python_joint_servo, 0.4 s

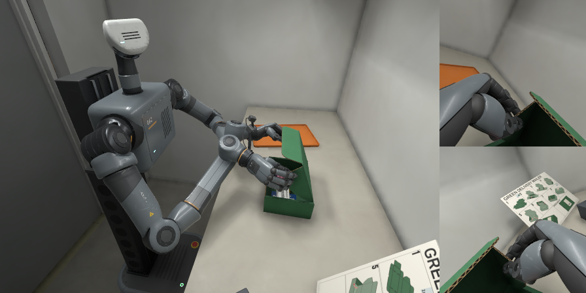R joints 29 24 -51 113 -38 -97 147, 592 -86 1022, 91 21 -37, 25 -96 8, 0, tips 18 40 124, 24 56 125, 6 53 123, -14 59 120. L joints 29 42 -52 121 -26 -92 154, 595 139 1022, 89 -26 -37, -31 -95 -7, 0, tips 18 -37 123, 24 -53 125, 6 -51 124, -14 -60 120. Torso joints 622. Base. Camera 493 -674 1483, -18 83 -53, 98 20 -3
right.servo_j([0.500, 0.426, -0.893, 1.970, -0.656, -1.689, 2.569])
right.gripper.move(0.000)
right.move_thumb(0.018, 0.040, 0.124)
right.move_index(0.024, 0.056, 0.125)
right.move_middle(0.006, 0.053, 0.123)
right.move_ring(-0.014, 0.059, 0.120)
left.servo_j([0.501, 0.729, -0.899, 2.119, -0.459, -1.609, 2.686])
left.gripper.move(0.000)
left.move_thumb(0.018, -0.037, 0.123)
left.move_index(0.024, -0.053, 0.125)
left.move_middle(0.006, -0.051, 0.124)
left.move_ring(-0.014, -0.060, 0.120)
torso.move(0.622)
base.move(0.000, 0.000, 0.000)

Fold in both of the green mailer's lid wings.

right.servo_j([0.365, 0.467, -0.989, 1.915, -0.917, -1.568, 2.793])
right.move_thumb(0.017, 0.052, 0.119)
right.move_index(0.023, 0.045, 0.121)
right.move_middle(0.006, 0.051, 0.123)
right.move_ring(-0.014, 0.060, 0.120)
left.servo_j([0.311, 0.692, -0.932, 2.047, -0.809, -1.461, 2.854])
left.move_thumb(0.019, -0.050, 0.119)
left.move_index(0.023, -0.043, 0.120)
left.move_middle(0.006, -0.050, 0.123)
torso.move(0.620)
